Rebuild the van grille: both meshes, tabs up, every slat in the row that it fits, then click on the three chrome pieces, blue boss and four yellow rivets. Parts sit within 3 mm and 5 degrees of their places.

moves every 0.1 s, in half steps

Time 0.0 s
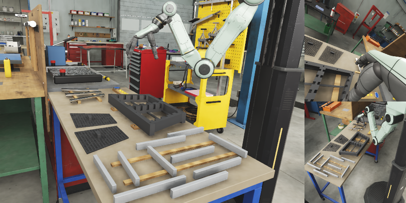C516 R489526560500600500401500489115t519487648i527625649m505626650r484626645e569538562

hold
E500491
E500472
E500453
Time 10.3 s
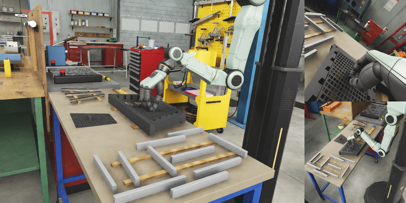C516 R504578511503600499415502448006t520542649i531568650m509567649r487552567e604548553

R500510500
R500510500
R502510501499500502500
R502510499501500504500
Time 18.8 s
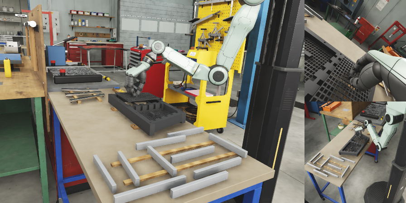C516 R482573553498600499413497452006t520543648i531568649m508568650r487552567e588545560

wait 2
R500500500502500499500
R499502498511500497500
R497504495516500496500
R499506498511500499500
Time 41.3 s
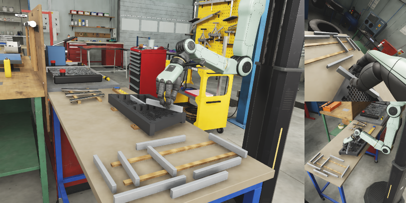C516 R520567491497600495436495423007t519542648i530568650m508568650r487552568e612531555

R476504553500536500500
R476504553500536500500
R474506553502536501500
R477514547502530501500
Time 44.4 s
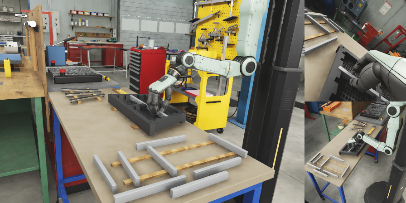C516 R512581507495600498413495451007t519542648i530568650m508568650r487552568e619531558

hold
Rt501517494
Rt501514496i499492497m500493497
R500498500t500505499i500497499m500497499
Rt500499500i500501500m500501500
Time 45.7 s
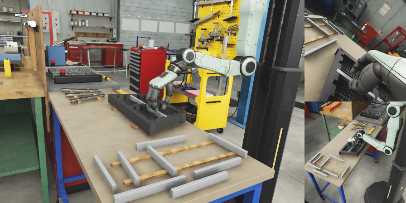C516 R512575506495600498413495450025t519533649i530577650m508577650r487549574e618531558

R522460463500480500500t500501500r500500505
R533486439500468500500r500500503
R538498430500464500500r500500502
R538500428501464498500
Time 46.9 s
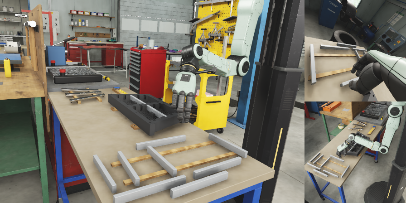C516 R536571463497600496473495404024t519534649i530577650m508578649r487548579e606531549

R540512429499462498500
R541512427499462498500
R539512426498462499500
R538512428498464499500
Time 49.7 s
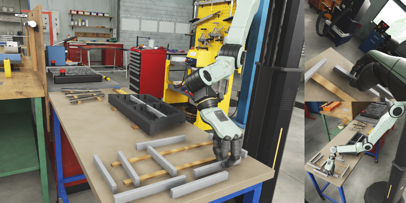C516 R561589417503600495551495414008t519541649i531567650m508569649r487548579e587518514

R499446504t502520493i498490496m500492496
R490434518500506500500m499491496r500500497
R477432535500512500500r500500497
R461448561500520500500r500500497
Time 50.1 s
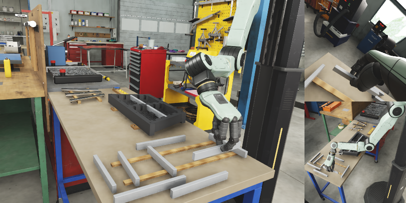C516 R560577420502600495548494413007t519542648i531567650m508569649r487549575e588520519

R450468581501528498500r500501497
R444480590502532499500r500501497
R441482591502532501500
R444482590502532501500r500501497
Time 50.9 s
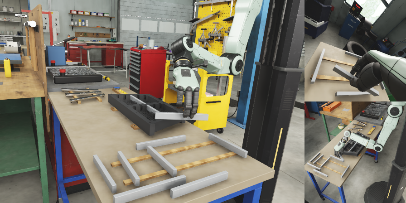C516 R535565460500600494502494400007t519542648i531567650m508568649r487551568e597529543

R441494591502532499500
R443500591502532499500
R441502591502532501500
R441502591502532501500
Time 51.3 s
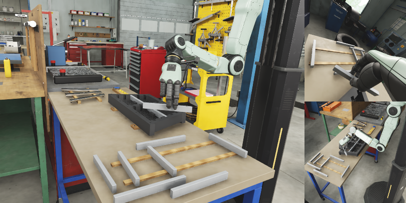C516 R522564480499600494477494403007t519542648i531567650m508568649r487552568e600530549

R441502593502532501500
R441504593502532501500
R441502591502532501500
R441502591504532501500
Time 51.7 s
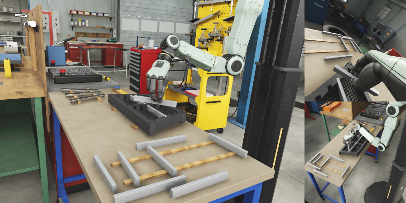C516 R510564500498600494455494411007t519542648i531567650m508568649r487552568e601530553

R441504591504534501500
R441504593502534501500
R441504593502532501500
R441506593502532501500
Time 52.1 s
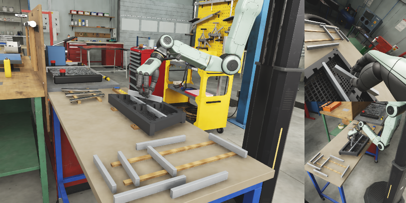C516 R497565520497600495434495425007t519542648i531567650m508568649r487552568e598530555

R441506591501532502500
R441506591502532501500
R444508590502532501500
R453518573502528501500
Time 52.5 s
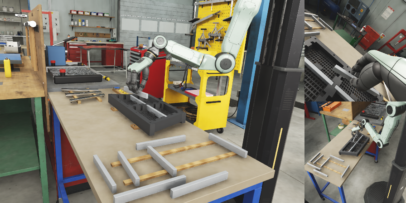C516 R484566540496600496418495443007t519542648i531567650m508568649r487552568e592529558

R465530554502520501500
R480534532501512502500
R495532511
R500520500
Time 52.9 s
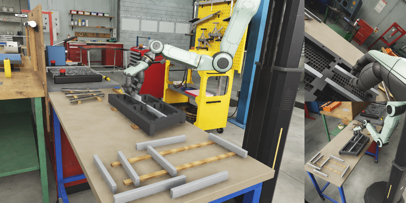C516 R479573548496600497413494452007t519542648i531567650m508568649r487552568e591528559

hold
hold
R500500500
Rt503518494i498489496
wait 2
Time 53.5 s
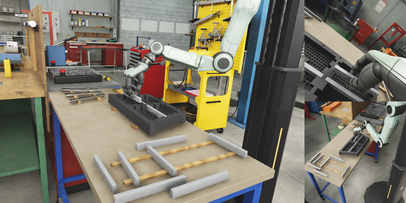C516 R479574548495600497413494452007t519542648i531567650m508568649r487552568e591529559

R498500499499502498500
R497498503493508494500
R497500503493508494500
R498506501
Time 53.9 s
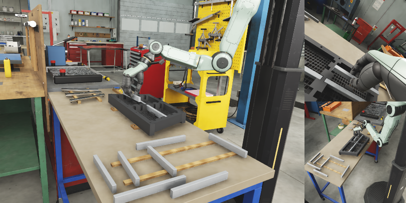C516 R479573548498600494411496455007t519542648i531567650m508568649r487552568e590528559

R500510500
R500508500
R499506502
R499506504
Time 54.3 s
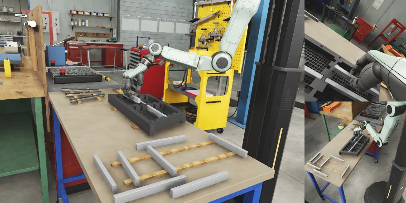C516 R479575548498600494411496455007t519542648i531567650m508568649r487552568e589528559

R499508502503500503500
R501510498505500504500
R502510499507500504500
R502512499
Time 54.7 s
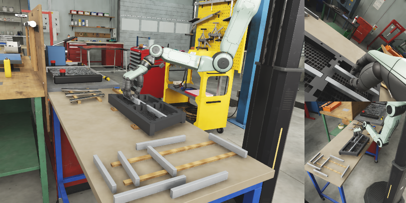C516 R479577548496600497411495455007t520542648i532567650m508568649r487552568e591529559

R501512498502500501500
R500510500
R500510500
R500510500
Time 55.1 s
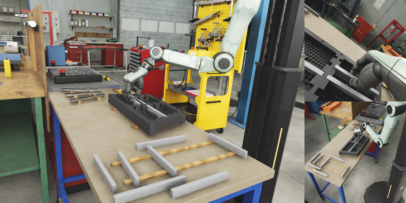C516 R479580548496600498411496455007t520542648i532567650m508568649r487552568e591529559

R500506500
R500502500
hold
hold
Rt502511497i498493498m500495498
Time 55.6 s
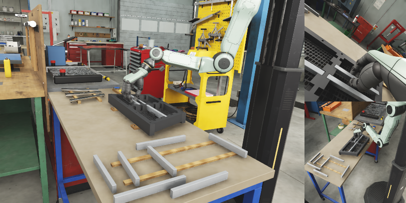C516 R479581548496600498411495455007t519542648i532567650m508568649r487552568e591529559

R500500500t500502500i500499500m500499500
Rt500499500i500501500m500501500
R500500500
Rt500499499i500501499m500501499
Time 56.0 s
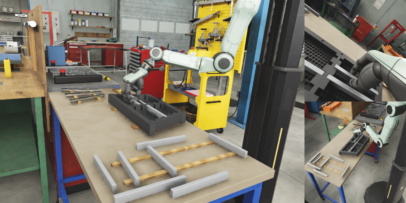C516 R479581548496600498411496455010t519540649i532568650m508570650r487552568e591529559

R500498500t500499500
R500486500t500496500i500504500m500504500
R501470498t500493500i500509500m500507500r500498505
R506452493t500495500i499508500r500499506
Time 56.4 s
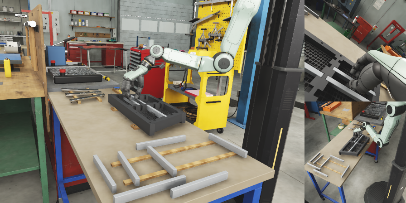C516 R479576548496600498411495455021t519535649i532575650m508575649r487551570e591529559

R518444482t500498500r500499506
R540462458r500499506
R564486434500498500500r500498505
R575496424r500498504
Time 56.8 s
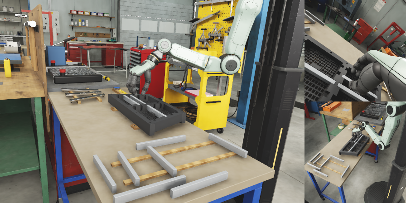C516 R489569537495600498411495455024t519534649i531578650m508577649r487549578e599530557

R576496423500498500500
R574498422r500500501
R573502424499496498500r500500501
R573502426
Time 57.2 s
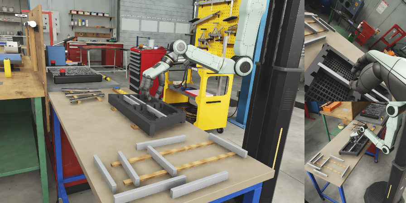C516 R506569520496600499412495453024t519534649i531578650m508577649r487548579e614531556

R573500424
R575500424498498499500
R575502424498496499500
R573504424
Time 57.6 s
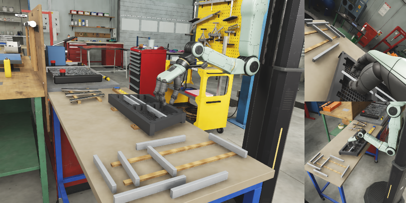C516 R523569503495600499412495452024t519534649i531578650m508577649r487548580e623531560

R571504423498498499500
R573506424498496499500
R571506425
R570510427
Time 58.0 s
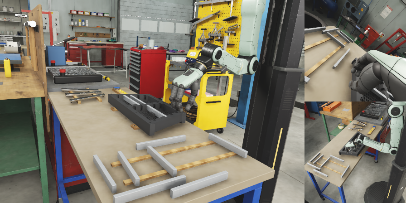C516 R537570488495600498413495451024t519534649i531578650m508577649r487548580e625531566

R573514426499498498500
R573516426499496498500
R573516424
R573516424
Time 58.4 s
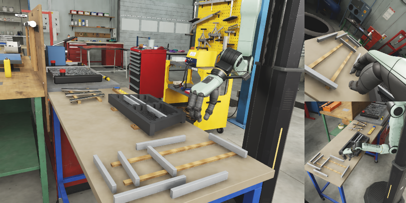C516 R555573469495600498414495449024t519534649i531578650m508577649r487548580e620531566

R573516424498496499500
R573518426
R571518425
R564516434501498498500
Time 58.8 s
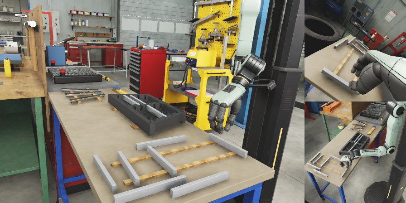C516 R571577452495600498415494448024t519534649i531578650m508577649r487548580e616531558

R552514445
R537516461499498498500
R524514476
R511508491
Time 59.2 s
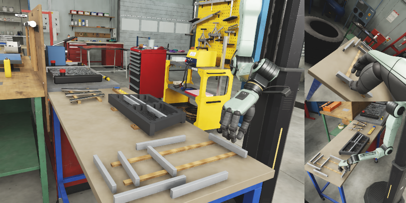C516 R578581445495600498415495447024t519534649i531578650m508577649r487548580e614531551

R503502497
hold
hold
R498524499t500501500
R496544499500498500500t500505500i500496500m500496500
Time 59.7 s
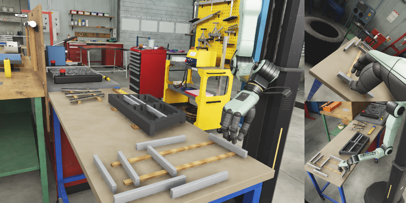C516 R578581444496600497415495447024t519534649i531578650m508577649r487548580e614531551

R496536499
R498518499t500505500i500496500m500496500
R500508500t500504500i500496500m500496500
Rt500504500i500496500m500496500
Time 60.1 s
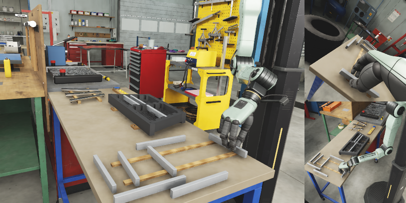C516 R578588444496600497416495446014t519540649i531573650m508572649r487548580e614531551

Rt500504500i500496500m500496500
Rt500502500i500496500m500496500
Rt500503499i500499500m500499500
R500498500t501511496i499497498m500497498r500500497
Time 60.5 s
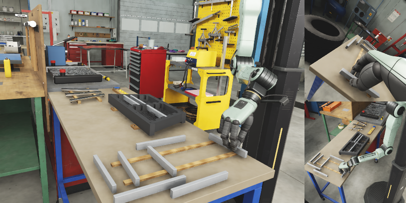C516 R578588444496600497416495446010t519541649i531570650m508569650r487548580e614531551

R500494500t502518494i498494497m500494496r500500496
R500484500t502519494i498492497m500492496
R499466504t502517494r500500496
R493452508i499491497
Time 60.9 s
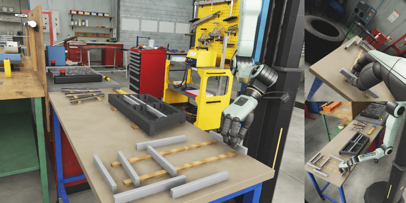C516 R578584444496600497416495446007t520544648i530570650m509570649r487548575e614531551

R472452531r500500497
R450458554500502500500r500501497
R439466569
R436470575500502500500r500501497
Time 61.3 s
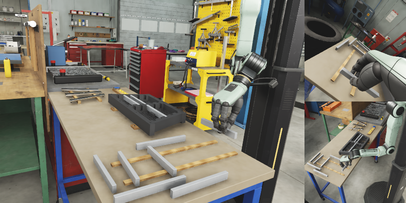C516 R569575455496600497415495447007t520544648i531570649m509570649r487549571e616531559

R436474575
R436476575502502501500m499491496r500501497
R436482575
R433488576501504502500
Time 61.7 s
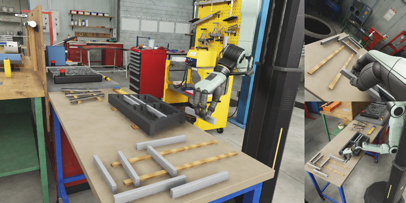C516 R554569472496600497415495448007t520544648i531570649m509570649r487550568e621531567

R431494575r500501499
R433500576
R433502576502502501500
R436504575
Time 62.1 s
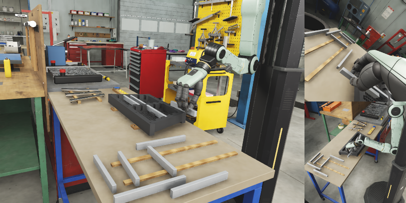C516 R539569489496600497414495449007t520544648i531570649m508570649r487551567e627530567

R436506573501502502500
R436506573501504502500
R442508566
R450510556
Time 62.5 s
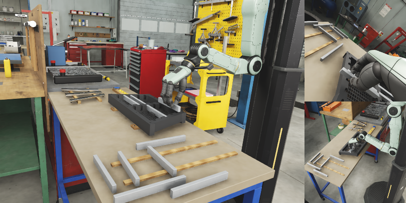C516 R527570503496600497413495451007t520544648i531570649m508570649r487551567e628530562

R463514539
R478518525
R490512512
R499504504500502500500
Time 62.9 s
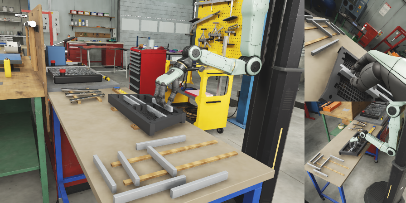C516 R520573511496600498413495451007t520544648i531570649m508570649r487551567e626531560

hold
hold
hold
hold
hold
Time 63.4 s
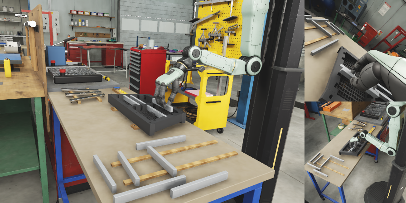C516 R520574511496600498413495451007t520544648i531570649m508570649r487551567e626531560

R502500501498498499500
R501500502494496498500
R501502502492496498500
R502506501
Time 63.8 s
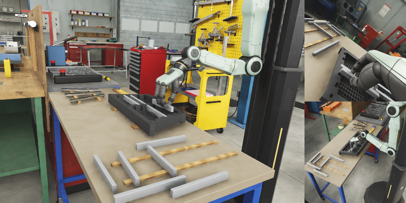C516 R520574511497600494414494449007t520544648i531570649m508570649r487551567e627531560

R502510501
R500510500
R499506504
R499506504
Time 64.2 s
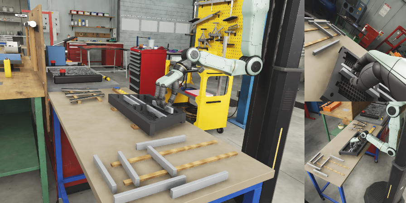C516 R520576512497600493414494450007t520544648i531570649m508570649r487551567e627531560

R500508500503500503500
R501510498507500504500
R501510496507500504500
R501510496505500504500
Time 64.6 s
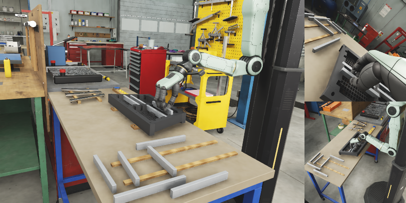C516 R520578511494600498414494449007t520544648i531570649m508570649r487551567e628531561

R501510498
R500512500
R500512500
R500510500
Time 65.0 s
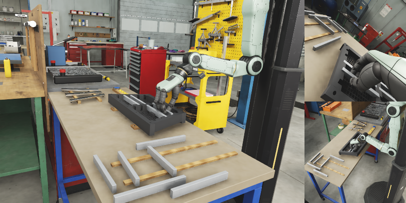C516 R520581511494600498414494449007t520544648i531570649m508569649r487551567e628531561

hold
R500502500
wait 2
R500498500t501513496i499493498m499493497
Rt500505499i500497499m500497499
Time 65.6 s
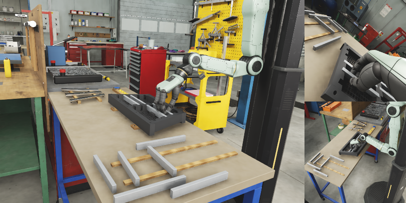C516 R520581511494600498414494449007t520544648i531570650m508570649r487551567e628531561

R500498500t500499500i500501500m500501500
hold
Ri500501500m500501500
R500498500t500500499i500501500m500501500
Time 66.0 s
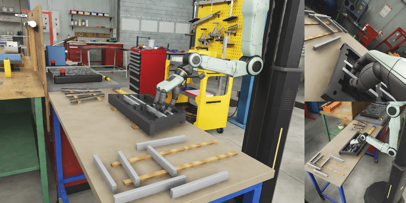C516 R520581511494600498414494449011t520542648i531572650m508571650r487551567e628531561

R500486500t500498500i500503500m500503500
R501472498t500493500i500507500m500506500r500499503
R500458494500496500500i500505500r500499506
R502452488500488500500r500499507
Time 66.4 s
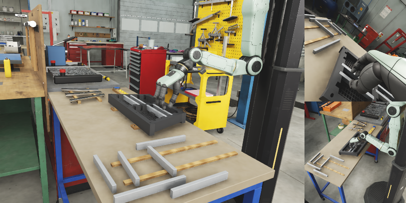C516 R520574510493600498415493447023t520536648i531577650m509577650r487550571e628531561

R501468475501478498500r500499507
R503488463501470498500r500499506
R502496459500466500500r500499505
R504498459500464500500r500499503
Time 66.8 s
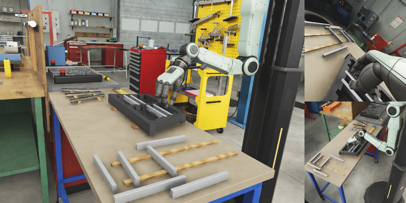C516 R521570502494600497430494429024t520535648i531577650m509577650r487549579e622531559

R504496457498466499500
R504498459499466498500
R504498459499466498500
R502500459498466499500
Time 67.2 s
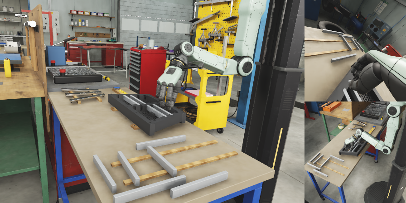C516 R522570493496600496451494413024t520535648i531577650m509577650r487548580e614531556

R502500459500466500500
R504498459501466498500
R504498459499464498500
R504500459498466499500
